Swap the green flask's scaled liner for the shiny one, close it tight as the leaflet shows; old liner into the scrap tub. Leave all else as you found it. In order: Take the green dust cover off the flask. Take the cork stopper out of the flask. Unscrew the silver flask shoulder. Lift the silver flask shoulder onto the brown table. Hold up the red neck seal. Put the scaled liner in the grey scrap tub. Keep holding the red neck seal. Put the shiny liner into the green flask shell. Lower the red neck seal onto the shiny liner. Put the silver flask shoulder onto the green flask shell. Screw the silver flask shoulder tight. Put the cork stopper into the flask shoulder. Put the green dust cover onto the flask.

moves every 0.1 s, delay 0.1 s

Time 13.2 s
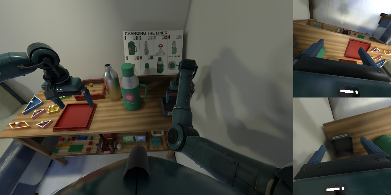C545 R546616360500600500400500495110e530589291 L427590327500600501400500493110e376537272

hold
B501501499
B503505497
B506510495
B510516492
B514521489
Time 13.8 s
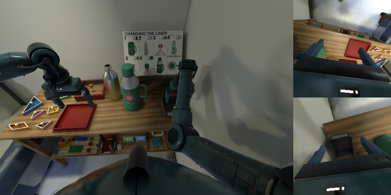C545 R545616360500600500400500494110e529589292 L427590327500600501400500493110e375537273

B516525487
B519528485
B521531483
B523534481
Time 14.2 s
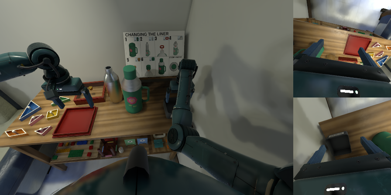C545 R545616360500600500400500494110e529589292 L427590327500600501400500493110e375537274

B524536480
B525538480
B525538479
B525538479
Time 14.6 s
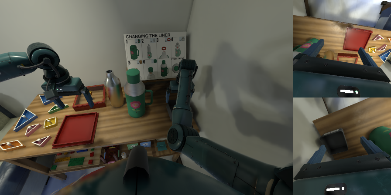C545 R545616360500600500400500494110e530589291 L427590327500600501400500493110e376537272

B524537480
B523536481
B522533482
B520530483
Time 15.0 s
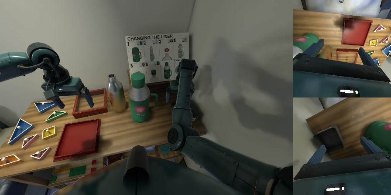C545 R546616360500600500400500494110e530589291 L427590327500600500400500493110e377537272

B518527486
B515523488
B512518490
B508513492
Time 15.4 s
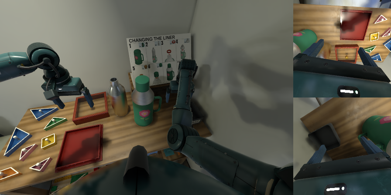C545 R546616360500600500400500494110e530589291 L427590327500600500400500493110e377537271

B505508496
hold
hold
hold
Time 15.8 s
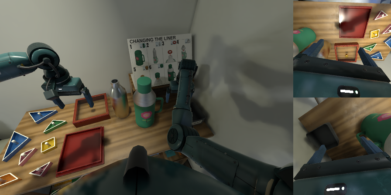C545 R546616360500600500400500494110e530589291 L427590327500600500400500493110e377537272

hold
hold
hold
R500499501
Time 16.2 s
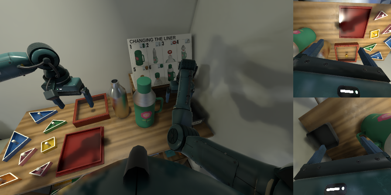C545 R546616360500600500400500494110e530589291 L427590327500600501400500493110e377537272

R498496504502500500500
R496489509504499500500e503498503
R492481515507499501500e506496506
R490474520509498501500e508494509
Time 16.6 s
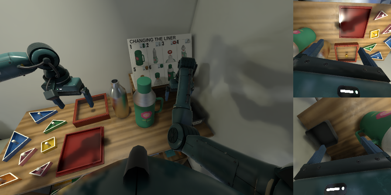C545 R544613362500600504400500494110e531588292 L427590327500600501400500493110e377537272

R486468524511497502500e508492511
R482461526513497502500e510491512
R477455526515496502500e512489514
R473451525515495502500e514486515
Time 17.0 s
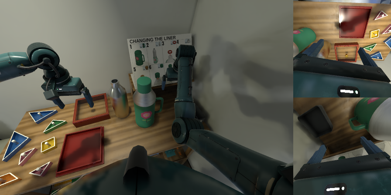C545 R538599372497598521401499490110e534585296 L427590327500600500400500493110e376537272

R468449521515493503500e516484516
R465448516514492503500e517482516
R462451510513491503500e518481517
R460455505511491503500e520478517
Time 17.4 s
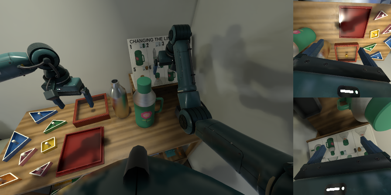C545 R525578380492591540402500480110e540579303 L427590327500600501400500493110e376537272

R460461498508490502500e522476516
R463467492505490501500e523472516
R467475487503491500500e524472514
R473483484500492499500e525469513
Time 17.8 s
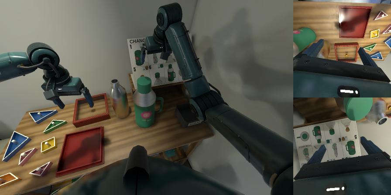C545 R508562379484587548406501467110e549568310 L427590327500600501400500493110e376537272

R480490482497493498500e525467511
R488497480494495497500e526465509
R496503480492498496500e526465506
R505508480490501496500e525466504
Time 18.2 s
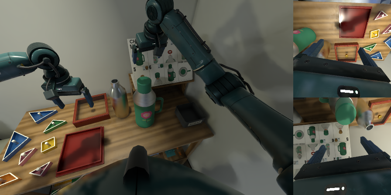C545 R501559372484589542409503459110e559555314 L427590327500600501400500493110e376537272

R512511481488504496500e525468501
R519513482487506496500e525469499
R523512483487509496500e523471497
R525512484487510497500e521474496
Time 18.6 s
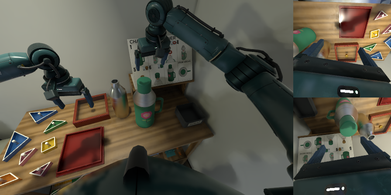C545 R506564364492596528406502465110e569542315 L427591327500600500400500493110e376537272

R525510485487511498500e519476495
R524508487488512498500e517478494
R523506488489511498500e515482494
R520506489491510499500e512485495
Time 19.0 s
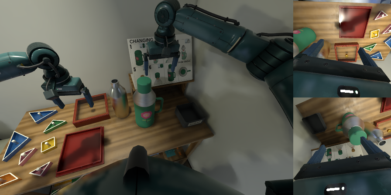C545 R516568358499599512402501481110e578531313 L427590327500600501400500493110e376537272

R517504491492509500500e511487495
R513503493494508500500e508490496
R509501495496505499500e505494497
R505501497498503499500e502498499
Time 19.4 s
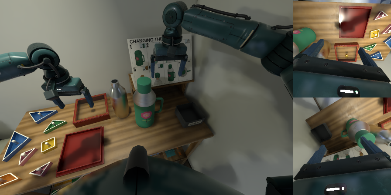C545 R523569354500600501400500493110e583526311 L427590327500600501400500493110e376537272

R502500499499501500500e502500499
R500500500e500499500
hold
hold
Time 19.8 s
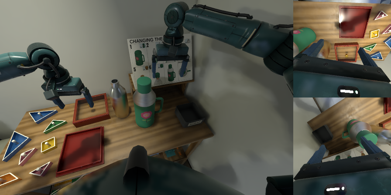C545 R524569354500600500400500494110e583526310 L427590327500600501400500493110e376537272

R491502503500500500484
R482504506
R470506509
R462507512
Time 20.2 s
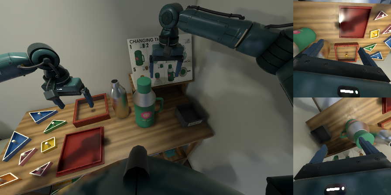C545 R519570355500600500400500494096e580526311 L427590327500600501400500493110e376537272

R457508513
R459508513
R467507510
R478504507
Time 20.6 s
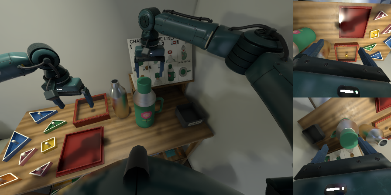C545 R502574361500600499400500494094e563527315 L427590327500600501400500493110e377537272

R489502504
hold
hold
hold
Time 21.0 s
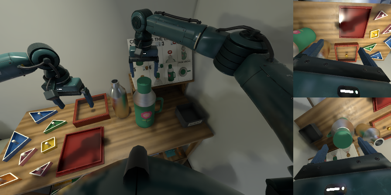C545 R498574362500600500400500494094e555528315 L427590327500600501400500493110e376537272

R500510503
R499521506e496507501
R499530505
R499531502501499500500
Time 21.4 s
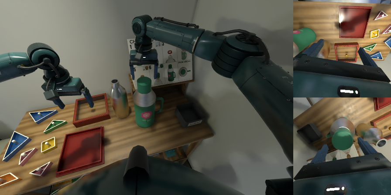C545 R498582364500600500400500494094e555531315 L427590327500600500400500493110e376537272

R500530500
R500524500
R500514500
hold
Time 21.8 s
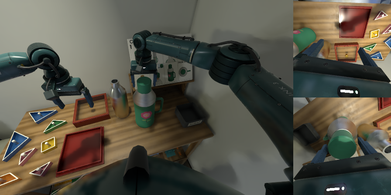C545 R497591364500600500400500494094e555536316 L427590327500600501400500493110e376537272

hold
R500500500
R500500500500500500466
hold
hold
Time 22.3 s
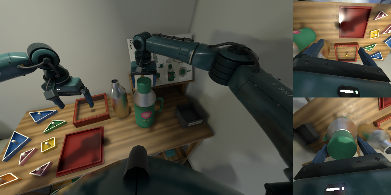C545 R497592364500600501400500494087e555536316 L427590327500600501400500493110e376537272

hold
hold
hold
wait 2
R500494500
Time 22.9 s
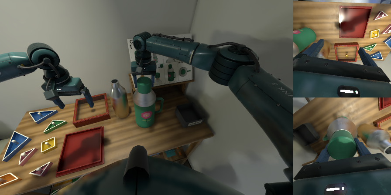C545 R497592364500600501400500494073e555536316 L427590327500600501400500493110e376537272

R500488500
R500490500
hold
hold
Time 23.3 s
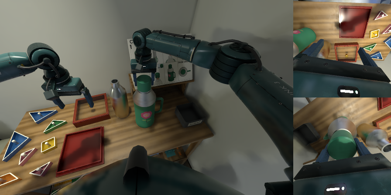C545 R497588364500600501400500494073e555535316 L427590327500600501400500493110e376537272

hold
R500493500 L500500500500500500460
R500485500 L500500500500500500460
R500478500 L500500500500500500460
R501476499 L500500500500500500468
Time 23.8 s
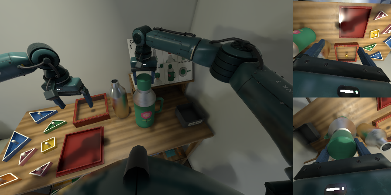C545 R498586364500600501400500494073e555534316 L427590327500600501400500493100e376537272

R508478492e511484499
R517481482e528486498
R524488469
R523496458499500500500
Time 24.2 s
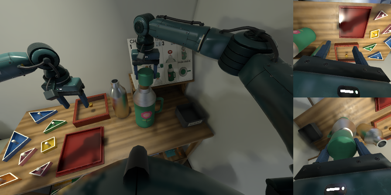C545 R501576360500600501400500493073e561528315 L427590327500600500400500493068e377537272

R514511454
R503524456
R493537463e508515500
R488545471e498517502
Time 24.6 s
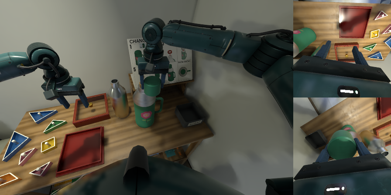C545 R506580343500600501400500493073e575530313 L427590327500600501400500493068e376537272

R485549478
R485551482 L501499501
R485551486 L509494505
R487552489 L520490509
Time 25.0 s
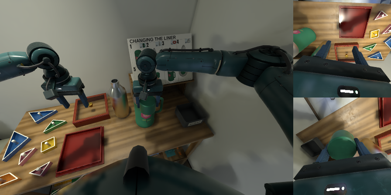C545 R500602332500600500400500494073e572541314 L427590327500600500400500493068e377537273

R488553492 L533488516
R490554493e485527499 L543489522
R491554494e487527497 L549490525
R492554496e486527496 L550491526
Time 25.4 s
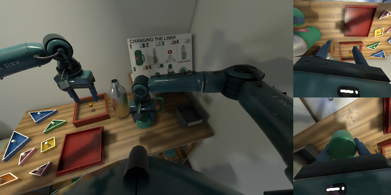C545 R496621329501600500400501494073e567550314 L439585333500600500400500493068e385535282

R494554497e486529494 L550492526
R495554497e485529493 L550493525
R496553498 L550494525
R497550499 L550495526500501500500
